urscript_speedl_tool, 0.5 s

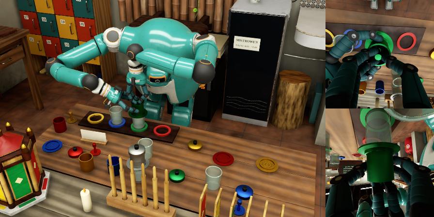R -135 836 1317, 84 54 -4, 5 0 100, 48, tips 0 -32 145, 12 33 146, -12 32 146. L -129 803 1316, -1 100 0, 95 1 -32, 2, tips 0 10 144, 12 -11 146, -12 -7 145. Base. Camera 1723, -1 54 84, 100 2 0

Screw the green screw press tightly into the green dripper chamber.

speedl(in_tool([0.000, 0.000, 0.000, 0.00, 0.00, 0.00]), a=5) # right
rq_move(189) # right
set_thumb([0.000, 0.000, 0.000]) # right
set_index([0.000, 0.000, 0.000]) # right
set_middle([0.000, 0.000, 0.000]) # right
speedl(in_tool([0.000, 0.000, -0.015, 0.00, 0.00, -0.08]), a=5) # left
rq_move(237) # left
set_thumb([0.000, 0.043, 0.019]) # left
set_index([0.000, -0.040, 0.015]) # left
set_middle([0.000, -0.032, 0.013]) # left
set_base([0.000, 0.000, 0.000])
